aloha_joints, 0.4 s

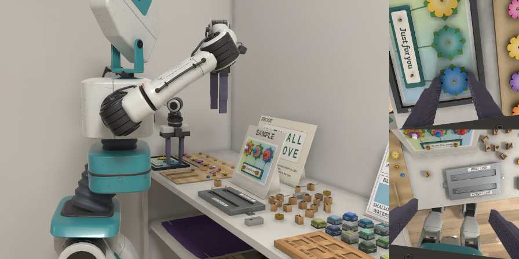R joints 122 6 -83 82 -59 103 -99, 371 31 304, 0 0 -100, 0 -100 0, 128. L joints 35 109 -55 122 91 -68 125, 275 491 16, -1 6 -100, 96 28 1, 47. Torso joints 298. Base. Camera 59 -1370 448, 16 98 -15, 99 -16 0
[0.610, 1.909, -0.962, 2.137, 1.581, -1.183, 2.184, 0.37, 2.136, 0.103, -1.456, 1.427, -1.025, 1.798, -1.720, 1.00, 0.298, 0.000, 0.000, 0.000]

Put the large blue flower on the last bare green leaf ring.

[0.611, 1.909, -0.965, 2.130, 1.591, -1.180, 2.173, 0.49, 2.136, 0.103, -1.456, 1.427, -1.025, 1.798, -1.720, 1.00, 0.298, 0.000, 0.000, 0.000]
